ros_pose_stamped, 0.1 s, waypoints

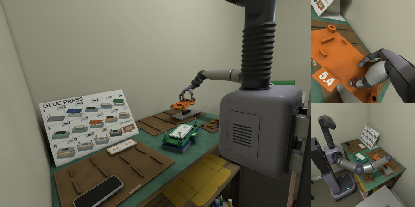R 559 -338 132, -6 23 -97, 92 40 4, 51, tips 11 5 105, 17 51 103, 3 88 105, -11 68 102. Base. Camera -77 432 366, 77 -59 -24, -62 -78 -10
pose: {position: {x: 0.5593, y: -0.3378, z: 0.1318}, orientation: {x: -0.544, y: -0.831, z: -0.080, w: 0.089}}
gripper: {position: 0.0511}
thumb: {thumb_x: 0.0113, thumb_y: 0.0053, thumb_z: 0.1050}
index: {index_x: 0.0170, index_y: 0.0506, index_z: 0.1026}
middle: {middle_x: 0.0033, middle_y: 0.0875, middle_z: 0.1048}
ring: {ring_x: -0.0107, ring_y: 0.0675, ring_z: 0.1017}
base: {forward: 0.0000, left: 0.0000, turn_left: 0.000}

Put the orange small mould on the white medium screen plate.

pose: {position: {x: 0.5599, y: -0.3377, z: 0.1319}, orientation: {x: -0.544, y: -0.830, z: -0.080, w: 0.089}}
gripper: {position: 0.0360}
thumb: {thumb_x: 0.0122, thumb_y: 0.0372, thumb_z: 0.0990}
index: {index_x: 0.0175, index_y: 0.0512, index_z: 0.1023}
middle: {middle_x: 0.0039, middle_y: 0.0580, middle_z: 0.1027}
ring: {ring_x: -0.0107, ring_y: 0.0668, ring_z: 0.1019}
base: {forward: -0.0198, left: 0.0280, turn_left: 0.000}
